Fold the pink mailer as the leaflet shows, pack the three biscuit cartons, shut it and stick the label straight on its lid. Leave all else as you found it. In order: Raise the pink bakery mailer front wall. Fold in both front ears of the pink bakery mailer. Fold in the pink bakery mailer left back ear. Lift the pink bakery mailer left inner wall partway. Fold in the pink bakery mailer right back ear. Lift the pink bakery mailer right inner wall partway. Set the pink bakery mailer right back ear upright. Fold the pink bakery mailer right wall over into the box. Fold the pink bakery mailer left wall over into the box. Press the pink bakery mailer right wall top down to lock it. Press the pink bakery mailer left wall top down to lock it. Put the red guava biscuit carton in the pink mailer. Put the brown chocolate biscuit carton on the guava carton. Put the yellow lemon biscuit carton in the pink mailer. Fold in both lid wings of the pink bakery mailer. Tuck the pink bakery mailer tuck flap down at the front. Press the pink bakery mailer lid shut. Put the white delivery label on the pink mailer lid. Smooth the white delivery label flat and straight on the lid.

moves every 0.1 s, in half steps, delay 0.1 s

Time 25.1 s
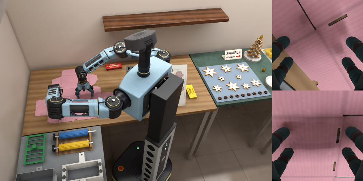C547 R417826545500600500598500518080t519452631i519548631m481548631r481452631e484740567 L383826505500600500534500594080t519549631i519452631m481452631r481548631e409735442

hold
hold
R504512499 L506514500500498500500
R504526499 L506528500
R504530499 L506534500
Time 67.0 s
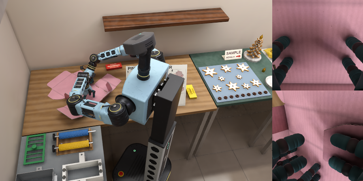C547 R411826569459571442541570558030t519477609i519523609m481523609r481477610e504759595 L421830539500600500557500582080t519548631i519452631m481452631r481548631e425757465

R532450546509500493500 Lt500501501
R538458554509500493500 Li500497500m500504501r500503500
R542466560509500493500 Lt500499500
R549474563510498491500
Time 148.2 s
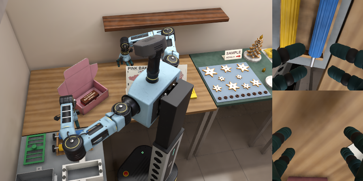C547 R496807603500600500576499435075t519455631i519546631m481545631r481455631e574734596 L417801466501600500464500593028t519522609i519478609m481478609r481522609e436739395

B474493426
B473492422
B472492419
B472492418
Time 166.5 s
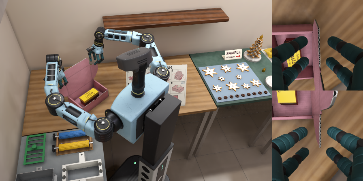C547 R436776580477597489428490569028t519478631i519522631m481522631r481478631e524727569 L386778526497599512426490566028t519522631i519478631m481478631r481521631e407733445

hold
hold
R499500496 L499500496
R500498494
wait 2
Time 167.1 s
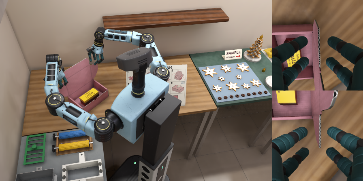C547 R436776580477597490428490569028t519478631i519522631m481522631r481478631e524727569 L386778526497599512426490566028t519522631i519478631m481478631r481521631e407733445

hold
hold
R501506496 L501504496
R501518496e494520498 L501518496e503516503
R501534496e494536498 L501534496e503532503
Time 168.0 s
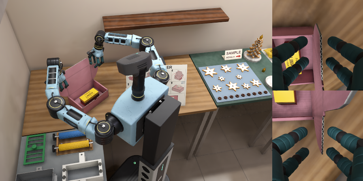C547 R435783580477597490428490569028t519478631i519522631m481522631r481478631e524734569 L386786526497599512426490566028t519522631i519478631m481478631r481521631e407740445

hold
hold
hold
hold
R498502499t500505500i500495500m500495500r500506500 L502502494500498500500t500495500i500505500m500505500r500496500
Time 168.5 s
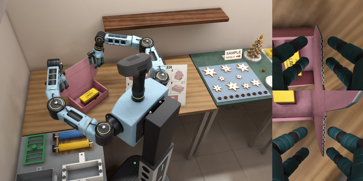C547 R436784580476597490428490569028t519478631i519522631m481522631r481478631e524735569 L386786525497599512426490566028t519522631i519478631m481478631r481521631e407740445

R498502499497498501500 L503502492500496500500
R498502499t500505500i500495500m500495500 Lt500495500m500505500r500496500
Rt500505500i500495500m500495500r500506500 Lt500495500i500505500m500505500r500496500
Rt500505500i500495500m500495500r500506500 Lt500495500i500505500m500505500r500496500
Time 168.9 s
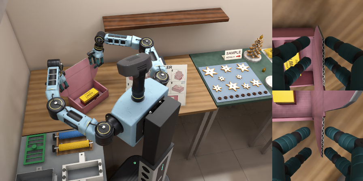C547 R435784580476596488427490568018t519483631i519517631m481517631r481483631e523735569 L386786525497599512425490565018t519517631i519482631m481483631r481518631e407740444

Rt500505500i500495500m500495500 Lt500495500i500505500m500505500r500496500
Rt500505500i500495500m500495500r500506500 Lt500495500i500505500m500505500r500496500
Rt500505500i500495500m500495500r500506500 Lt500495500i500505500m500505500r500496500
Rt500505500i500495500m500495500r500506500 Lt500495500i500505500m500505500r500496500
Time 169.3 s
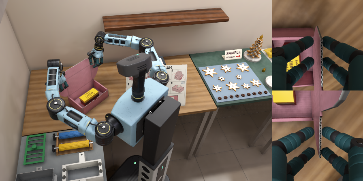C547 R435784580476596488427490568007t519489631i519512631m481512631r481489631e523735569 L386787525497599512425490565007t519511631i519488631m481488631r481513631e407740444

Rt500505500i500495500m500495500r500505500 Lt500495500i500505500m500505500r500496500
Rt500505500i500495500m500497500r500501500 Lt500500499i500505500m500505500r500496500
Rt500503498i500495498m500494497r500506497 Lt500501500i500501500m500504500r500496500
Rt500509495i500486493m500485492r500515492 L501500496t500499499m500501499r500500501
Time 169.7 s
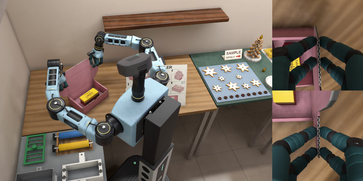C547 R435784580476596488427490568000t519493632i519509632m481509632r481492632e523735569 L386786525497599512425490565001t519509631i519492632m481493632r481510631e407740444

Rt500515491i500477486m500476486r500524486 Lt500491497i500509496m500509496r500491496
Rt500516491i500476485m500475485r500526484 Lt500485493i500519490m500518490r500482490
Rr500525485 Lt500482491i500525485m500525485r500475485
Lr500477486
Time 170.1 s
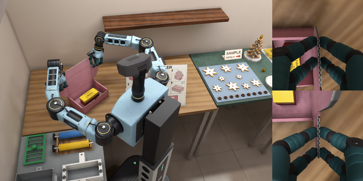C547 R435784580476596488427490568000t519494630i519507631m481508631r481494631e523735569 L386787525497599512425490565000t519507630i519493631m481495631r481508630e407740444

hold
R503496499 L501496496m500523486
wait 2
R505498493502508501500 L503498491500490500500
R505498487502522501500 L503498486499476497500
R503498475500546500500 L506498477496452494500
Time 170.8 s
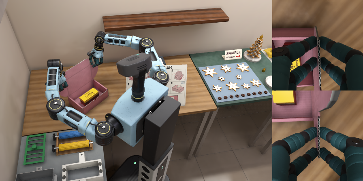C547 R435784580476596489429490569000t519494630i519507631m481508631r481494631e523735569 L387786525497599512423490563000t519507630i519493631m481494631r481508630e407740444

R503498463500568500500 L509498469495428490500
R497498450500592500500 L515498465494404487500
R493498438500608500500 L518498462497388486500
R485498431500618500500 L521498465498376487500
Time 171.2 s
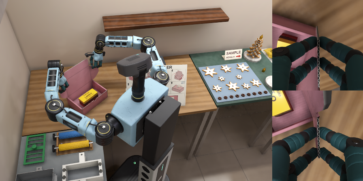C547 R435784574474597501467490594000t518494630i519507630m481508631r481495631e526732569 L389786520498600508402496521000t519507630i519494630m481494631r481507630e405740440

R477498428500620500500 L522498470501372492500
R470498430500620500500e433466469 L521498478499374496500
R465498434500616500500e421468460 L516498485501380498500
R464498440502606501500e417472455 L514498492501388498500
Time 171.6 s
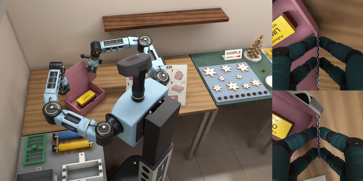C547 R430784563481597516530490595000t518494630i519507630m481508631r481495631e517727565 L391786516496600506411499455000t519507630i519494630m481494631r481507630e404740437

R465498449501594503500e421482454 L512500496501400498500
R475498459502574505500 L512500496504422501500
R485500467504554508500 L511500493505444504500
R495500479504532506500 L508500495504468506500
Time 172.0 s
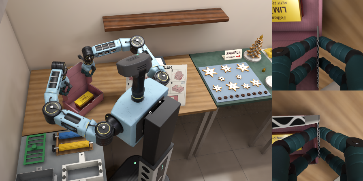C547 R426784557488597523566490574000t518493630i519507630m481508631r481495631e508725560 L393787516494600504439500421000t519507630i519494630m481494631r481507630e404739437

L506500496503484503500
hold
hold
hold
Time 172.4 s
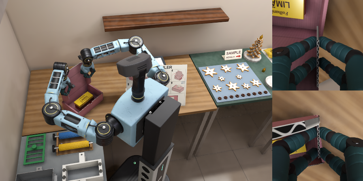C547 R425785555489596526573490567000t518493630i519507630m481508631r481495631e506724558 L393787515492600505447500415000t519507630i519494630m481494631r481507630e403739436

hold
Lt500484492i500523486m500525485r500479488
R503498497501502503500 L503498497501498503500
R509502493506502507500 L507502492506498507500
R517506487512502513500 L514506486510498514500
R527512478520500522500 L525512477519500524500
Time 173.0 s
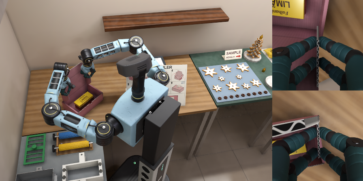C547 R426785554486595528574491567000t518493630i519507630m481508631r481495631e507724559 L394787515489599507447501415000t519507630i519494630m481494631r481507630e403739434

R536518471527500531500 L532518471525500530500
R545528465531498539500 L540528466532502540500
R548536462535496543500 L543538463535504543500e484528428
R547544464537494543500e518498509 L545544463535508545500e489592436
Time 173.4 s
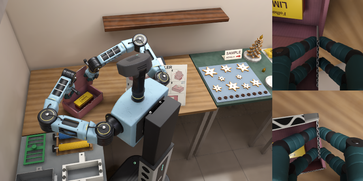C547 R432789550469585543575494566000t518493630i519506630m481508631r481495631e514722562 L399791510470593522446503416000t519507630i519494630m481494631r481507630e400741423

R546546468538492542500 L540548466534510547500e499638444
R541548470539490540500 L533548467532510546500e511656447
R537550473541488540500 L529550468532508548500e523642449
R530542477534490534500 L522544474525506541500e524606458
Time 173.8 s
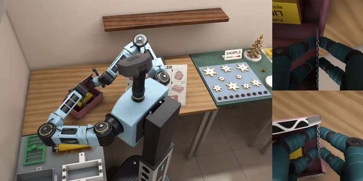C547 R438796546449564557572496569000t518493630i519506630m481508631r481495631e513724562 L404798506450577540440503420000t518507630i519494630m481494631r481507630e400762414

R519528483 L515528482518504528500
L508514490
hold
hold
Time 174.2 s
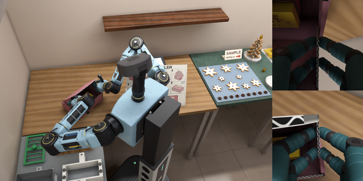C547 R440800544442554561570496571000t518493630i519506630m481508631r481495631e509727561 L405801504442567546438501421000t518507630i519494630m481494631r481507630e403769411

hold
R503498499502498501500t500512494i500483490m500480489r500518490
R503498499503498499500t500504498i500494497m500493497r500506497
Rt500499500i500501500m500501500r500499500
R504496499t500497500i500503500m500503500r500497500
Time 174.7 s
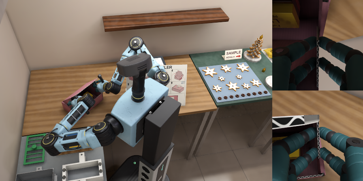C547 R440800544441553561570495571000t518493630i519507631m481509631r481494631e509727561 L406801504442567546438501421000t518507630i519494630m481494631r481507630e403769411

R508492495t500495500i500505500m500505500r500495500
R515486488t500488500i500511500m500510500r500486500
R527478480502498501500t500490500m500509500r500488500
R537470480501496498500t500494500i500507500m500506500r500492500
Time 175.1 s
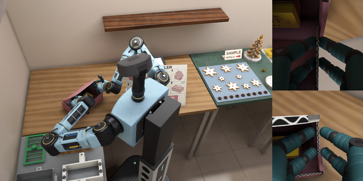C547 R441799544442553561570495571014t518485631i519514631m481516631r481486631e510726561 L406801504442567546438501421000t518507630i519494630m481494631r481507630e403769411

R550474508499496491500
R561482543492494482500
R574484576476488468500e686498551
R578472588456482456500e733528545
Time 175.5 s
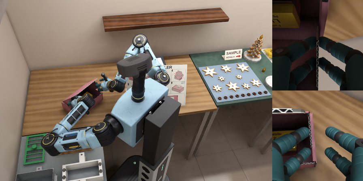C547 R449795546443558558567492574022t518481631i519519631m481519631r481481631e524722566 L406801504442567546438501421000t518507630i519494630m481494631r481507630e403769411

R557436566441486446500e687528526
R526398533433496439500 Lt500485492m500526483
R499368502429504433500
R485362484429508432500
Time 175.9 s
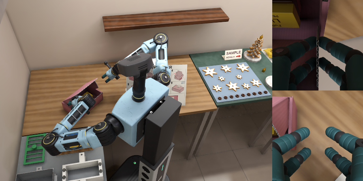C547 R458786557463586535562495579022t518481631i519519631m481520631r481481631e546723569 L406801504442567546438501421000t519507630i519494630m481494631r481507630e403769411

R483392477445504448500
R490436479
hold
hold
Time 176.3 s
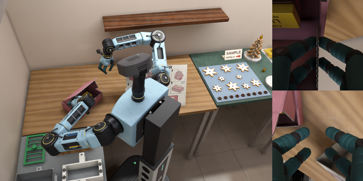C547 R457771554488599509563500578022t518481631i519519631m481520631r481481631e538718566 L406801504442567546438501421000t518507630i519494630m481494631r481507630e403769411

R501496496
hold
hold
hold
hold
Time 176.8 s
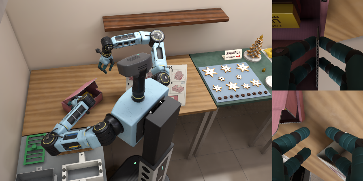C547 R457770554490599508563500578022t518481631i519519631m481520631r481481631e537718566 L406801504442567546438501421000t518507630i519494630m481494631r481507630e403769411

R501500498
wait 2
R465500472485498482500t500504501i500496500m500494500r500505500
R430500447473496464500
R409502424464496453500t500504500i500496500
R408506415465494455500t500506500i500496500m500494500r500505500
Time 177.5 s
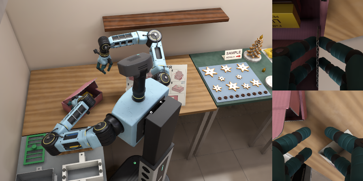C547 R453770551497600502562500578017t518484631i519517631m481516631r481484631e529717565 L406801504442567546438501421000t518507630i519494630m481494631r481507630e403769411

R427512414473496469500t500506500i500496500m500495500r500505500
R449516418483496481500i500496500e409514452
R465518421i500496500
R475520429t500504499i500495499m500494498r500505499
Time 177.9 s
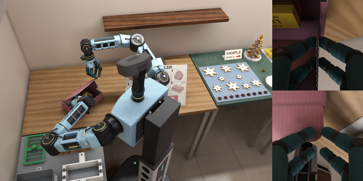C547 R440772537519597486560500580007t518490631i519513631m481511631r481489631e506719556 L406801504442567546438501421000t518507630i519494630m481494631r481507630e403769411

R485514448t500500499i500498500m500499500r500501500
Rt500499500
hold
hold
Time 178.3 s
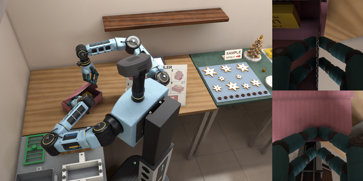C547 R437774528520597486560500580002t518491630i519510631m481508631r481491631e501719552 L406801504442567546438501421000t518507630i519494630m481494631r481507630e403770411

Rt500498501m500501500
hold
R501500498 L503498499500498500500t500492497i500512494m500514493r500489495
R498500499 L503498499499494502500t500501500i500501500m500501500r500501500e505512510
R498500499500498500500 Lt500502500i500498500m500498500r500502500
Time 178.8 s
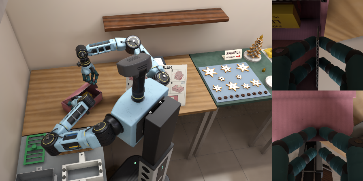C547 R437774528520597485560500580003t518491631i519510631m481509631r481491631e501719552 L406801504442567546438501421000t518507630i519493630m481494631r481507630e403770411

L503500499499494502500t500504500i500496500m500496500r500504500
R502500501 L506496496t500510500i500489500m500488499r500510500
L512490491t500518499i500483500m500480499r500517500
L523478483500500500500t500515500m500485500r500513501
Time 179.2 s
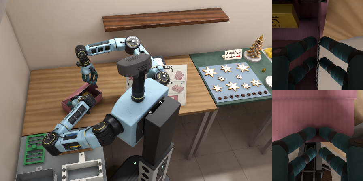C547 R436775528520597486559500581004t518490631i519510631m481509631r481491631e501720552 L406801503440567544441500419011t518514631i519487631m481487631r481514630e403771412

Rt501499500 L536468473497502501500t500508500m500491500
Rt501500500 L528466453495506502500i500496500r500503500
L499474427490508503500
L460482405484514503500r500501500
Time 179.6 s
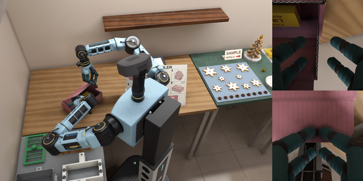C547 R437775528520597486559500581004t519489631i519510631m481509631r481491631e501720552 L410797499440567544439499420034t518526631i519475631m481475631r481524631e403769408

L430482389474522501500
Rt499501500 L399472397452538497500
L372452425428558488500
R511510493 L372450477419578483500
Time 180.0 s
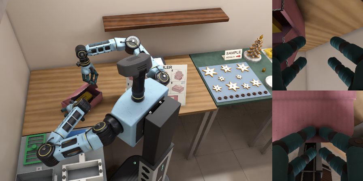C547 R436775528520597486559500581004t519490631i519510631m481509631r481491631e501720552 L401795484445572541431488428034t518526631i519475631m481475631r481525631e404762391

R526530486501500503500 L397466532426594486500
R541550476 L429492576438604488500
R550566469502500505500 L447510600447610493500
R552578464504500506500 L458518608450608497500
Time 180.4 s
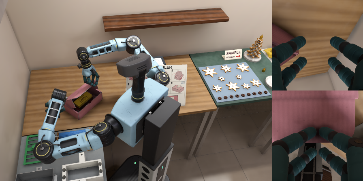C547 R440779526519597487559500581003t518491631i519510631m481509631r481491631e504720555 L382790486470592526405474483034t518526631i519475631m481475631r481525631e400755400

R551588465505500508500 L466522611454604498500
R546594468504500508500t500500499e513518517 L481526617460590500500
R537594473504500508500 L502530622468572501500
R531592479502500505500t500499500 L525534629478550503500
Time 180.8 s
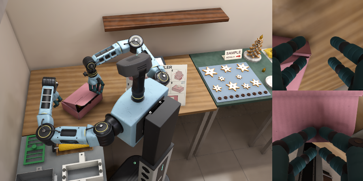C547 R446792521515598489559500581003t518491631i519510631m481509631r481491631e506722558 L376793501484597516409479536034t518526631i519475631m481475631r481525631e399754418

R525586484502500505500 L549538633488530504500
R517568489502500505500 L565546632
R511542493 L573560627499506504500
L563560602
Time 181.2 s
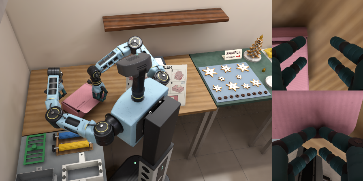C547 R450806518512599491559500581003t519490631i519510631m481509631r481491631e506726559 L381799522487599510420484557034t518526631i519475631m481475631r481525631e406753442

R503506497 L543544563
hold
hold
hold
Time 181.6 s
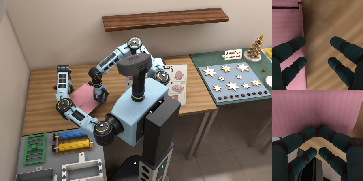C547 R451808518511599491559500581003t519490631i519510631m481509631r481491631e506727559 L388807535487599509420484558034t518526631i519475631m481475631r481525631e415754455

hold
Rt500500501
hold
L503500499
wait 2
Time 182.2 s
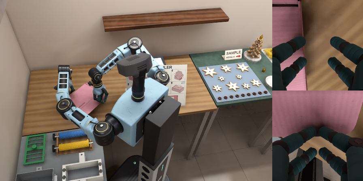C547 R451808518511599491559500581003t519491632i519510631m481509631r481491631e506727559 L389807536486599510420483558034t518526631i519475631m481475631r481525631e415755456

L503500499
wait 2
Rt500500499
L501500498
R501502498500502500500 L501510503500502500500
R501504498500504500500t500499500 L500520506502504501500
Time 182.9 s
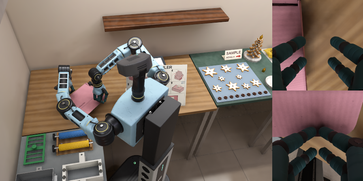C547 R451808518511599491559500581003t519491631i519510631m481509631r481491631e506727559 L389807536486599510420483558034t518526631i519475631m481475631r481525631e415755456

R503506499502504501500 L500526506
R503512497505504504500 L501524504502504501500
R506530496510502512500 L502520501500502500500
R508548495519500524500
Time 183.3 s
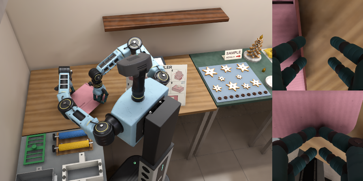C547 R451809518510599492561500579003t518490631i519510631m481509631r481491631e506727559 L388811537487599511422483560034t518526631i519475631m481475631r481525631e416756457

R506562496524500532500 L503510497
R503564497526500535500e485488484
R512556490521500529500 Li500497501m500496501
R521542484514498520500t500499501i500500501 Li500495501m500495502
